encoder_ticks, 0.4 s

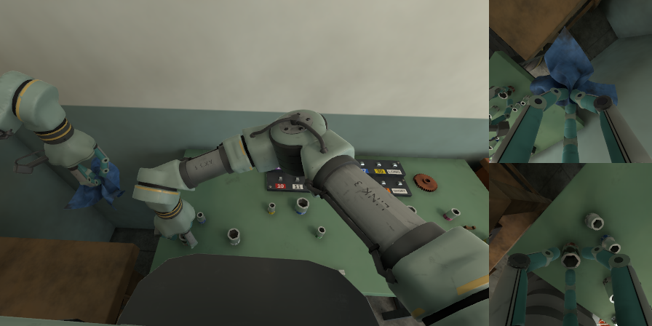R joints 80 -18 -110 86 -123 86 -26, 327 189 48, -1 0 -100, 31 -95 0, 40, tips 0 -28 146, 24 14 147, -25 14 147. L joints 65 72 -64 111 -136 117 77, 416 416 173, -1 0 -100, 18 98 0, 4, tips 0 7 147, 9 -6 148, -10 -6 148. Torso joints 475. Base. Camera 102 9 645, 63 4 -77, 6 -100 0
2962,1839,796,3021,647,3028,1747,40,0,-28,146,24,14,147,-25,14,147,2786,2864,1324,3307,505,3377,2926,4,0,7,147,9,-6,148,-10,-6,148,475,0,0,2048

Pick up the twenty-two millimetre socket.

2953,1836,786,3014,638,3021,1752,13,0,-16,144,12,7,143,-12,7,144,2786,2864,1324,3307,505,3377,2926,0,0,-5,140,-8,5,138,7,4,138,475,0,0,2048
